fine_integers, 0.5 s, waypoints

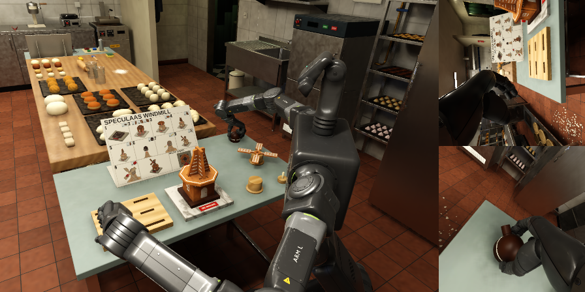R 363 -689 24, 0 0 -100, -73 -68 0, 53, tips 15 10 125, 24 78 126, 6 78 125, -10 40 64, -21 39 58. L 516 359 235, 73 -3 -68, -5 99 -9, 23, tips 15 -28 124, 24 -65 125, 6 -66 126, -10 -40 66, -21 -39 59. Base. Camera 116 848 812, 19 -86 -48, -97 -24 4
36338,-68886,2446,28760,-12581,-9,5329,1522,985,12458,2352,7825,12551,640,7804,12525,-966,3997,6411,-2103,3937,5766,51612,35940,23545,-1014,23207,-786,2271,1526,-2790,12436,2356,-6539,12522,587,-6582,12568,-1019,-4016,6606,-2109,-3944,5939,0,0,0

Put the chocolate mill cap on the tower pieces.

36476,-68965,2417,28756,-12581,-10,3757,1533,2422,12354,2352,7031,12438,641,7006,12420,-955,3981,5823,-2059,3942,5339,51615,35932,23546,-1010,23197,-778,2274,1522,-2799,12437,2353,-6542,12520,585,-6587,12565,-1025,-4005,6600,-2148,-3953,5875,17,-3,3
